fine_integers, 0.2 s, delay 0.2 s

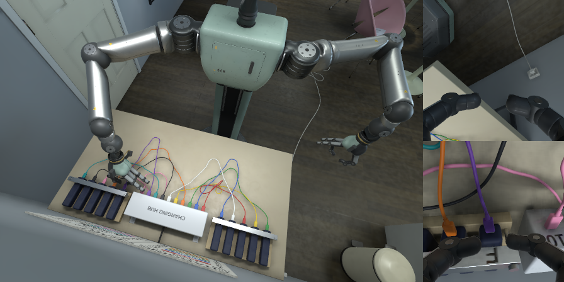R 629 -365 64, 42 10 -90, -10 99 6, 25, tips 0 -22 129, 23 103 129, 0 20 131, -23 101 131. L 256 563 139, 19 -14 -97, 62 78 1, 25, tips 0 22 129, 23 -102 129, 0 -21 131, -23 -103 129. Base. Camera 764 48 966, -46 -8 -89, -26 96 5
62902,-36457,6441,-1135,26941,1098,2460,0,-2186,12871,2303,10296,12889,0,2044,13090,-2303,10113,13056,25567,56342,13917,9592,27445,-1079,2535,0,2239,12887,2303,-10245,12916,0,-2066,13060,-2303,-10258,12891,0,0,0

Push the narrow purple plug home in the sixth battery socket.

62901,-36511,6068,-1361,26851,1204,2288,0,-2165,12875,2303,10325,12880,0,1844,13090,-2303,10394,12874,25571,56312,13934,9590,27441,-1093,2571,0,2302,12891,2303,-10238,12923,0,-2076,13052,-2303,-10220,12929,2,1,-1
